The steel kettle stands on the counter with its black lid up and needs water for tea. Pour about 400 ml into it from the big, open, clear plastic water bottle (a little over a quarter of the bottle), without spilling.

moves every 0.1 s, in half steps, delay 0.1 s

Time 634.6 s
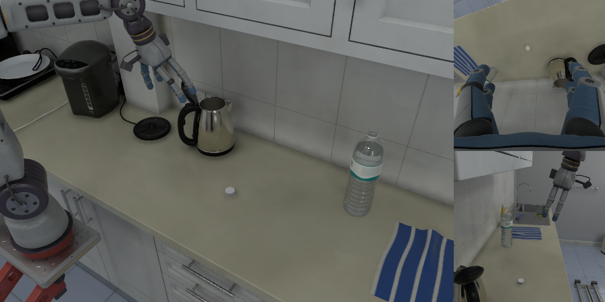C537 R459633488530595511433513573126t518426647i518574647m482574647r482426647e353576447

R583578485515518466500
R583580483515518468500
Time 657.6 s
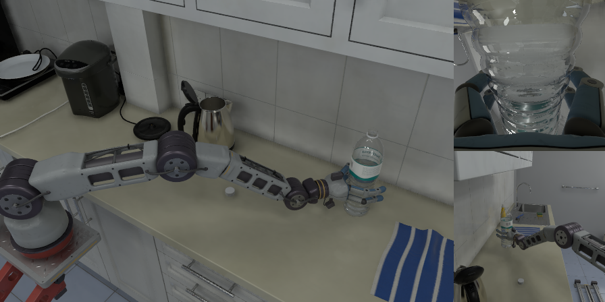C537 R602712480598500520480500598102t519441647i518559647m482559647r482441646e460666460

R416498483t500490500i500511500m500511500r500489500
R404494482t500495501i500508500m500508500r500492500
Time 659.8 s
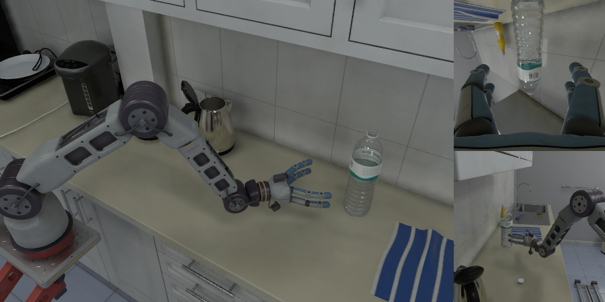C537 R559705472598500520480500598126t519426647i518574647m482574647r482426646e446627456

hold
hold
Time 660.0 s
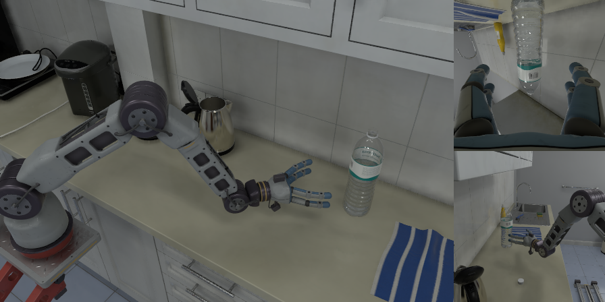C537 R559705472598500520480500598126t519426647i518574647m482574647r482426646e446627456

hold
hold
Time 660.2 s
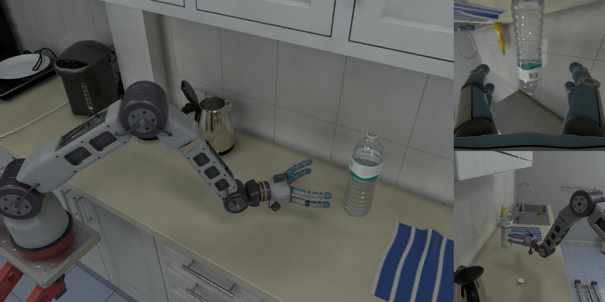C537 R559705472598500520480500598126t519426647i518574647m482574647r482426646e446627456

hold
hold
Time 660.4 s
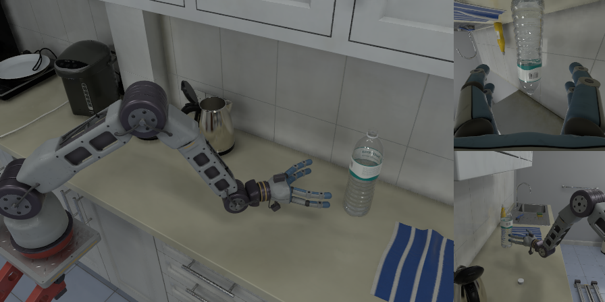C537 R559705472598500520480500598126t519426647i518574647m482574647r482426646e446627456

done
